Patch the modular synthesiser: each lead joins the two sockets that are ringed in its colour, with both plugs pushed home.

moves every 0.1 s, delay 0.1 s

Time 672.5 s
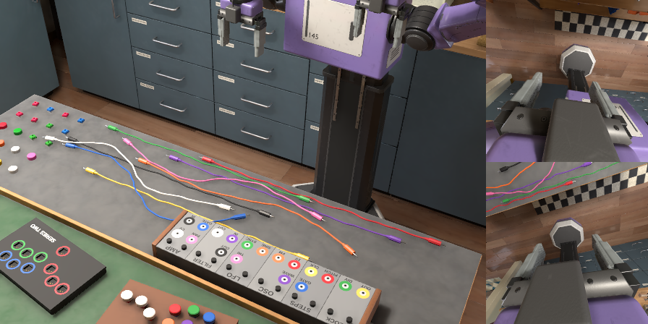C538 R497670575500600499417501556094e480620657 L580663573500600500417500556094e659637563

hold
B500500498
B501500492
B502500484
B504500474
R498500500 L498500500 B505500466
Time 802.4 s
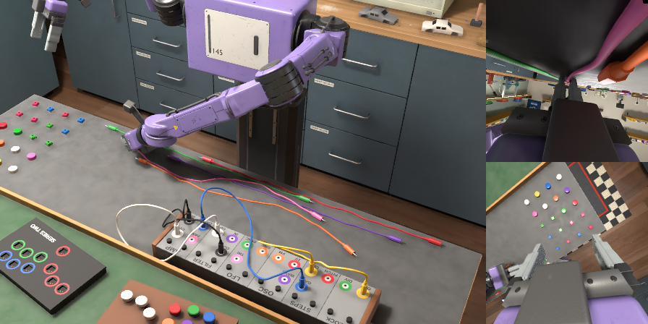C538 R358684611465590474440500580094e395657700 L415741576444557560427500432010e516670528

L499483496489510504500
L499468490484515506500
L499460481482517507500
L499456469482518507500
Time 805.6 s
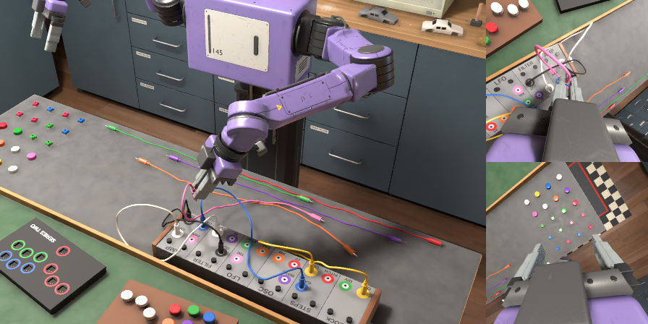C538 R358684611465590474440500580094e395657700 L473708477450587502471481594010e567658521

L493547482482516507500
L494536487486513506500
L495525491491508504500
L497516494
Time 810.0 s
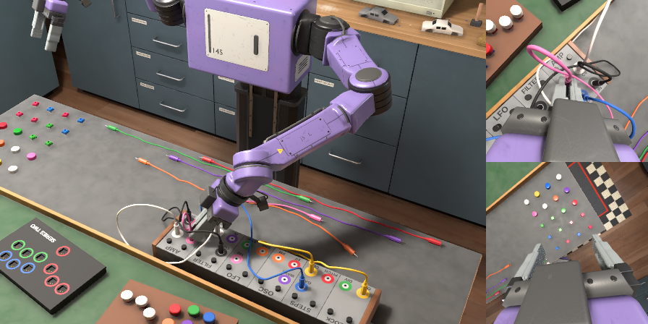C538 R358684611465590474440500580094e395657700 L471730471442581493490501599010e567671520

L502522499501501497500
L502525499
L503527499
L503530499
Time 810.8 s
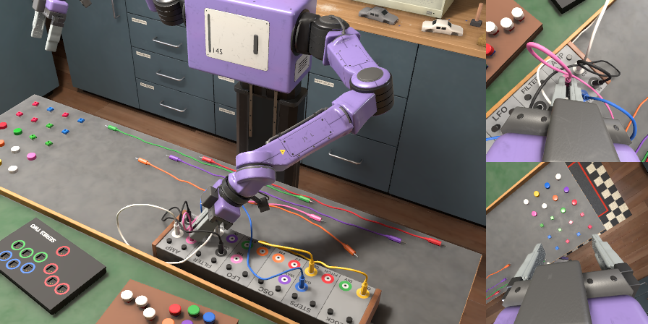C538 R358684611465590474440500580094e395657700 L471730471439579493490501599010e568672520

L499505495
hold
hold
L499503496
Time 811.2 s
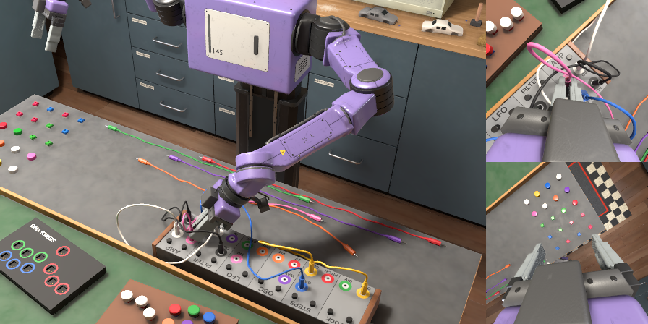C538 R358684611465590474440500580094e395657700 L471730471440579493490501599010e568672520

L499501497
hold
L499500497
hold
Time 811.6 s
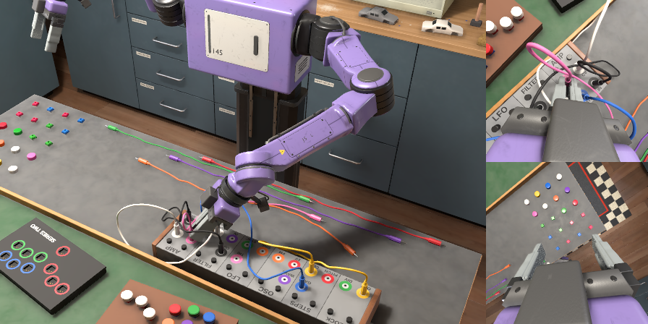C538 R358684610465590474440500580094e395657700 L471730471440580493490501599010e568671520

hold
L499500497499500500510
hold
hold
hold
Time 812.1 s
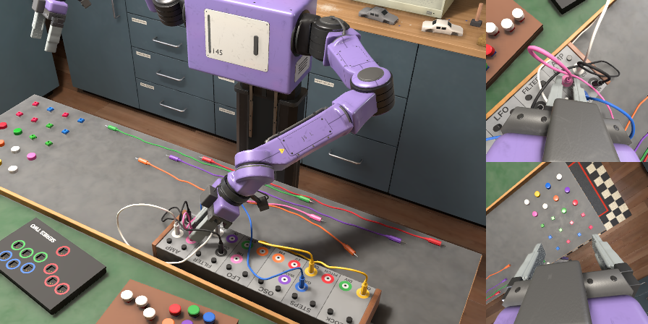C538 R358684610465590474440500580094e395657700 L471729471440580493490501599020e568671520

L501501498500501499500
L507494498498503492500
L514485499496506485500
L522475501494507480500
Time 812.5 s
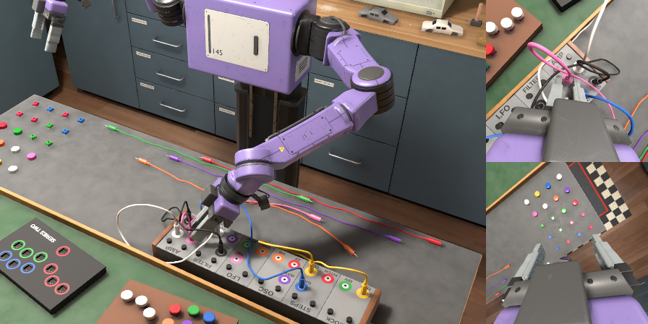C538 R358684610465590474440500580094e395657700 L472728471443582493491503600020e569670520

L529469503493508477500
L534466506493509477500e516467509
L538466508493509476500e519469511
L540470511493509476500
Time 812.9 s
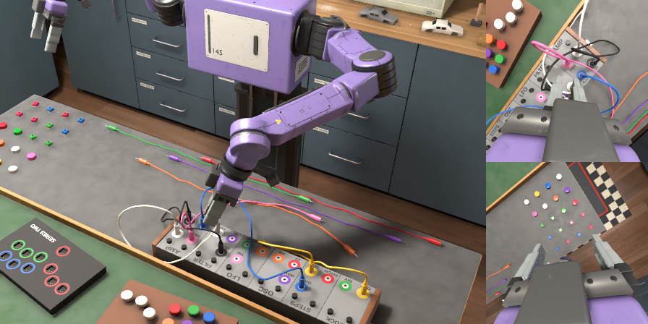C538 R358684611465590474440500580094e395657700 L481718473463592490502511599020e568661521

L541473514493509476500
L541478518493509476500
L542482522494509476500
L542487525494509476500
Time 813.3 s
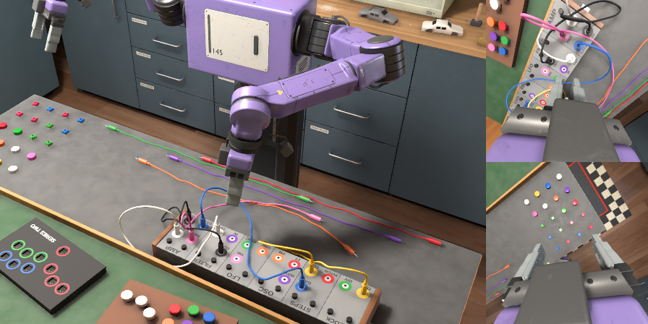C538 R358684610465590474440500580094e395657700 L494709478486598485516517597020e572653524

L541492527494509476500e524482515
L540498529493508476500e523487514
L539502530493509476500
L538507531493509476500
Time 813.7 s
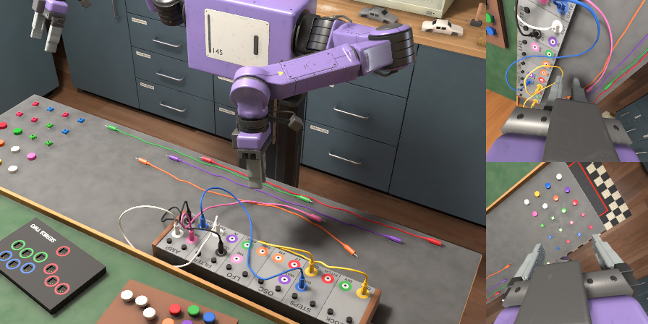C538 R358684610465590474440500580094e395657700 L507706487510597478530519594020e577648527

L538511531494509476500
L536516530494508476500
L535520528494508476500
L533526525493509476500e502492505
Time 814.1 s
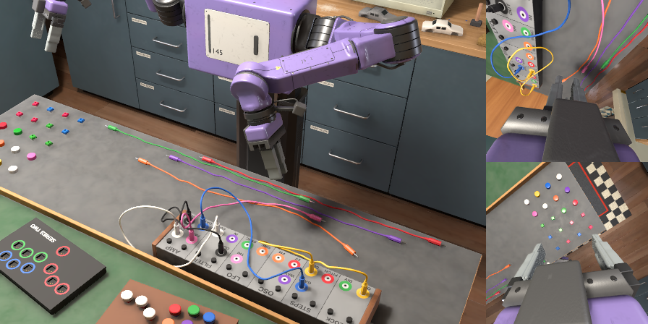C538 R358684611465590474440500580094e395657700 L520709497531590468543516589020e580645530

L530531522493509476500e496494501
L526537518494509476500e486497496
L522541513494509476500e475498492
L517544508494509476500e463501488
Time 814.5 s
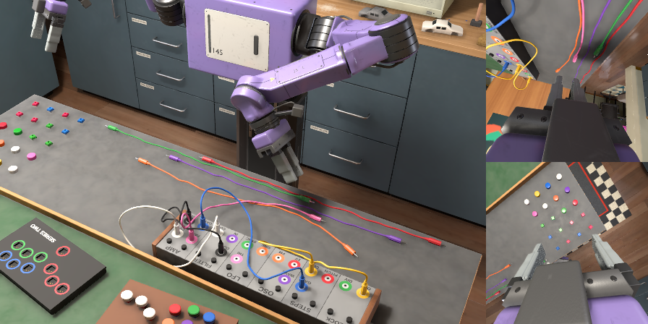C538 R358684611465590474440500580094e395657700 L529718505550576458555510583020e578644529

L512543504493508478500e457503487
L507537501495506483500
L504529499497504489500
L502518498
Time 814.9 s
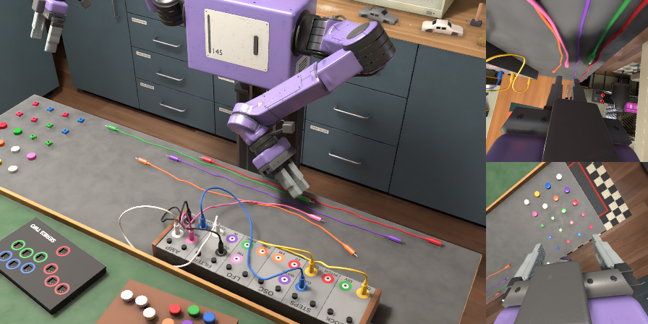C538 R358684610465590474440500580094e395657700 L533731507562559449563501578020e564646524

hold
hold
hold
hold
L508507488500495500500
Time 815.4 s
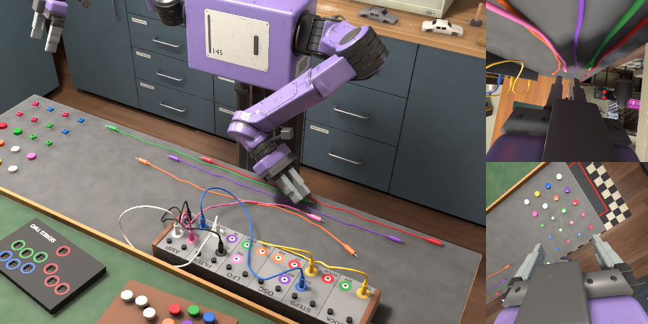C538 R358684610465590474440500580094e395657700 L534734506563557448564500577020e560648523

L517512478500490500500
L522516474e521508500
L520518478500494500500e522510500
L513518486
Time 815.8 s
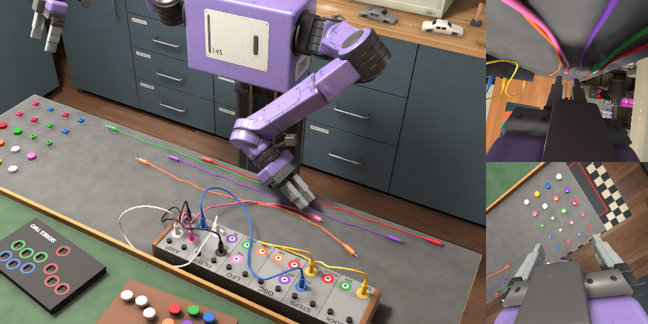C538 R358684611465590474440500580094e395657700 L538736502567557452558500581020e562651523

L507517492
L502512496
hold
hold
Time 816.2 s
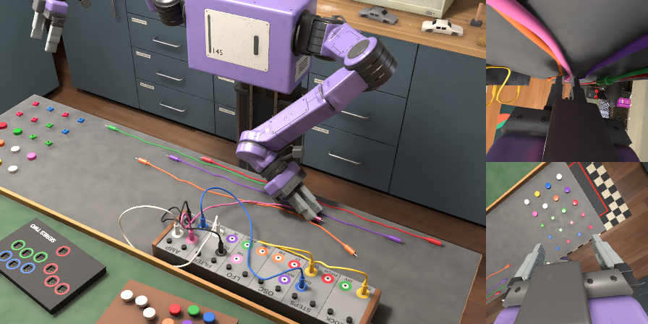C538 R358684611465590474440500580094e395657700 L542741499568557454556500583020e565655522

L500505498500500500480
hold
L500505499501500500500
hold
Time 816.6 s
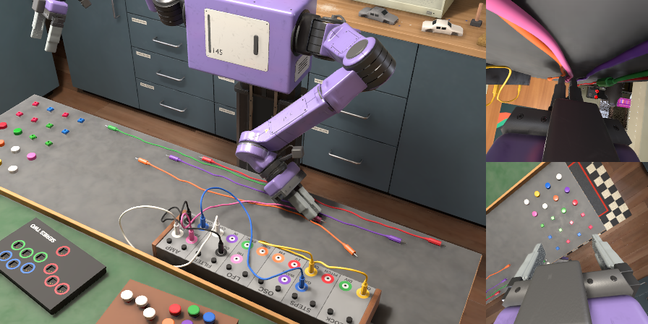C538 R358684611465590474440500580094e395657700 L542741498568557453556501583011e564655522

hold
hold
L501496499500495507500
L501485499498490514500
L499471498497486519500
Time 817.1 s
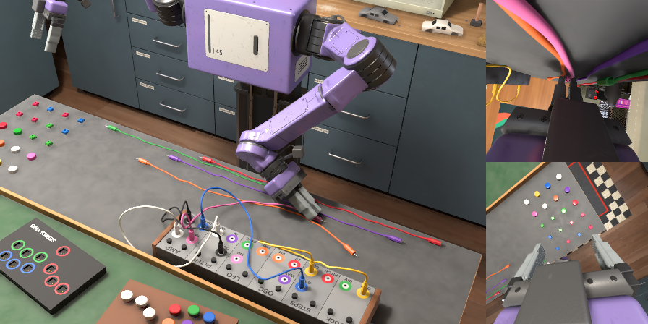C538 R358684611465590474440500580094e395657700 L542740499567559454555502584010e565655522

L497461497496485521500e546476523
L493456495496484520500e544480523
L491456492496484520500
L487457488495484520500
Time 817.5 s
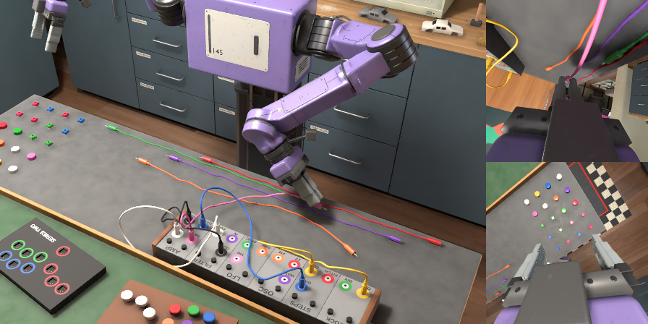C538 R358684611465590474440500580094e395657700 L541728498559571462538517591010e577649527

L485459485495484521500
L482460482495484521500
L479463480495484521500
L475466477495484521500
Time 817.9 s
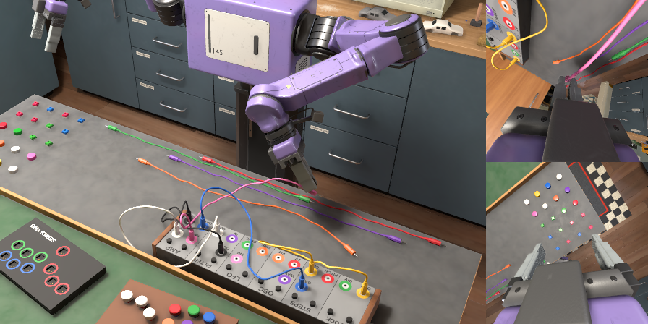C538 R358684610465590474440500580094e395657700 L536714494547582467516529594010e584645532

L473469475496484520500e508494508
L470472473496485521500
L469475471496485521500
L468478470495485521500
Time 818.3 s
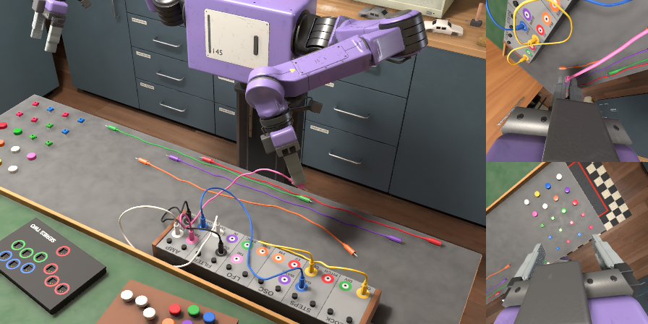C538 R358684610465590474440500580094e395657700 L528704486533590470492534594010e583642533

L467481469495484521500
L465484468495484521500
L463488467495484521500e495499498
L462493466495485521500
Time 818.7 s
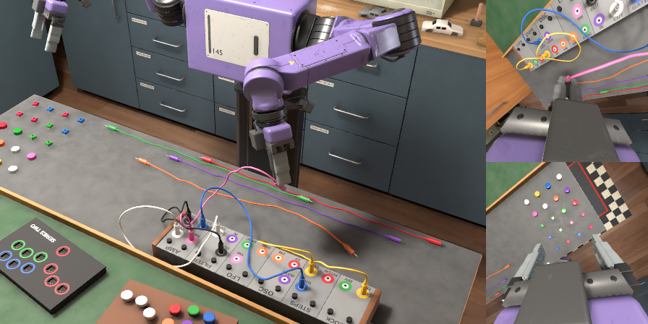C538 R358684611465590474440500580094e395657700 L517697477517594470467534588010e579641532

L462500465495485521500
L464510466495485521500
L465519468494484521500
L470531472494484521500e506514495
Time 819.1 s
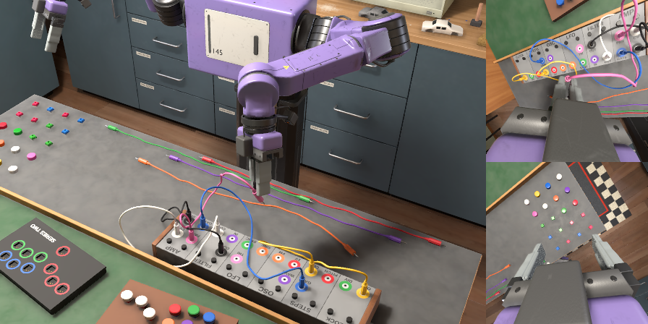C538 R358684610465590474440500580094e395657700 L506697467501594466446529579010e573642529

L475539477495484521500e512517496
L481546483495485522500e519519498
L486549487495485522500e523519500
L490549492495485521500e526519502
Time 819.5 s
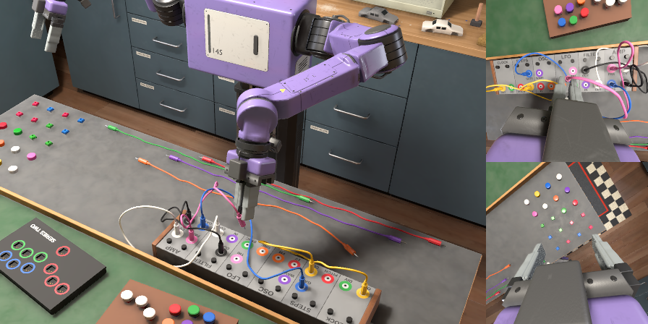C538 R358684610465590474440500580094e395657700 L498708460486590460427518566010e572648526

L493546495495485521500
L495537497496487518500
L497528498497490514500
L498517499
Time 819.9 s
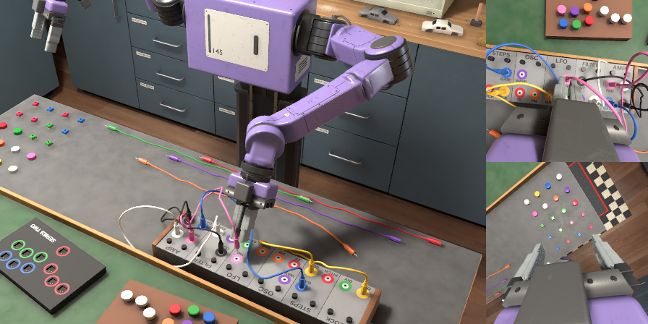C538 R358684610465590474440500580094e395657700 L496721458474584451415504552010e576654525

hold
hold
hold
hold
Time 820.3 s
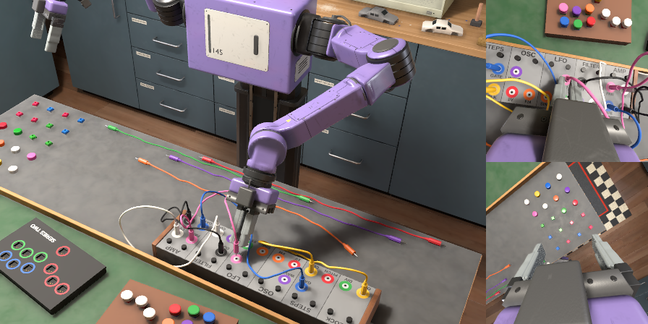C538 R358684610465590474440500580094e395657700 L495724459472582450413500549010e577656525

hold
L500504498
L500505498
L500507498
L499508497
L499509497
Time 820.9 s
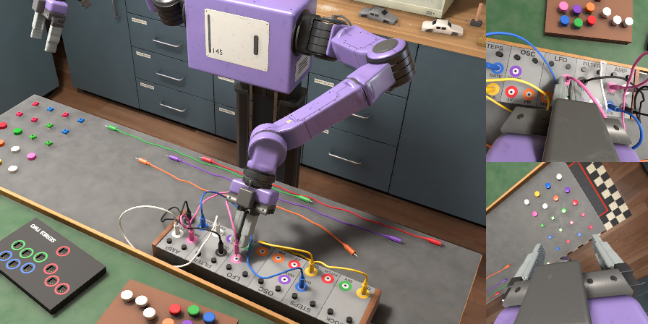C538 R358684610465590474440500580094e395657700 L496725459472582450413500549010e577656525

L499509497
L500509498
L499509499
L500510499501500500500
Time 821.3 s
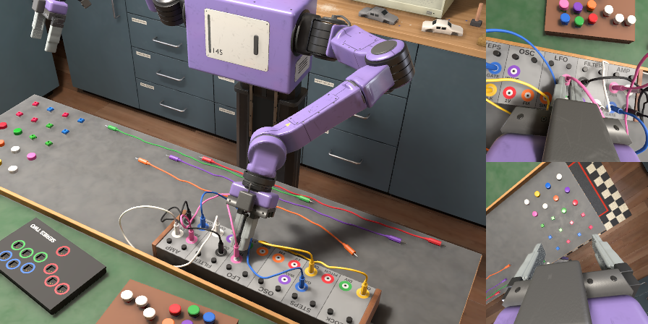C538 R358684610465590474440500580094e395657700 L496727458472582449413501549010e577657524

L500511499
L500511499
L501512499
L501514499
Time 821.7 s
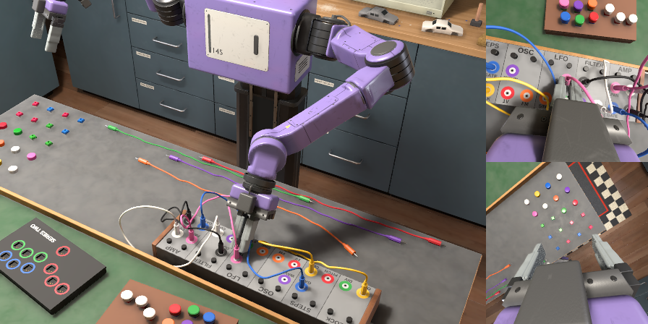C538 R358684611465590474440500580094e395657700 L496728458472581449413500549010e576657524

L501516500
L501515500
L502517500
L502519500
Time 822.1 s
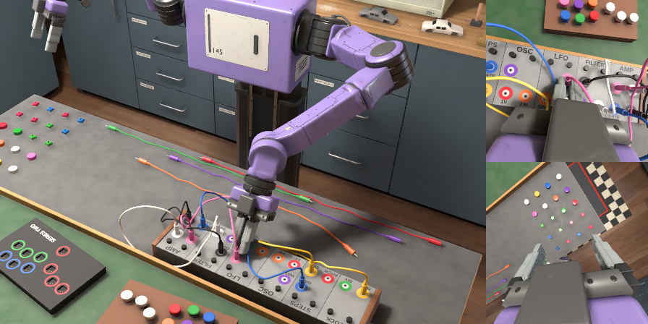C538 R358684611465590474440500580094e395657700 L496730458471580448413500549010e576658524

L502521500
L503524500
L503526500
L503529501
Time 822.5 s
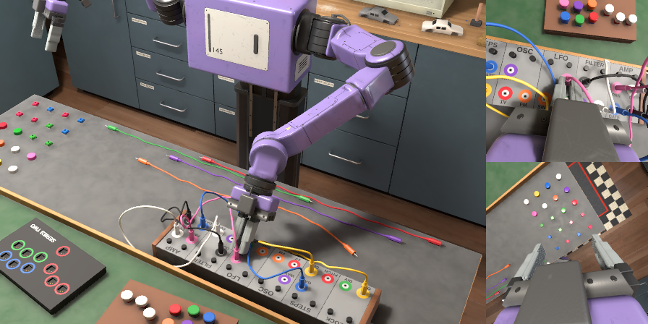C538 R358684611465590473440500580094e395657700 L496730458470579447413500549010e577658524

L504531501
R499502493 L499504495501500500500
R499502493
hold
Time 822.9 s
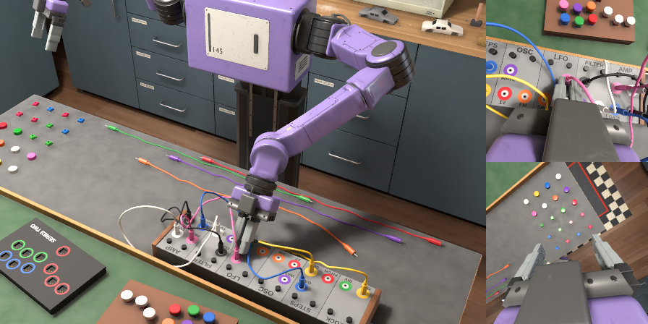C538 R358684612465590473440501580094e395657700 L496730458469578445413500549010e577658524

hold
hold
hold
L499502497
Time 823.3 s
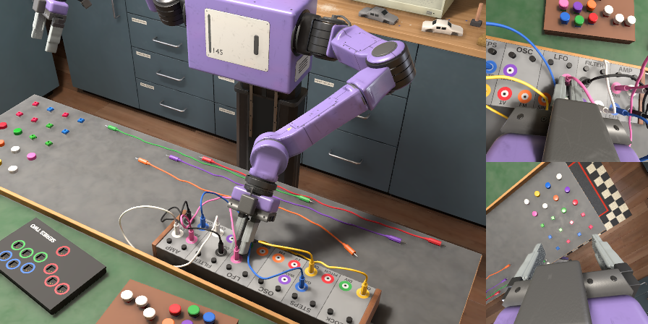C538 R358684611465590474440500580094e395657700 L495730458469579447413499549010e577658524

L500500498
hold
hold
hold
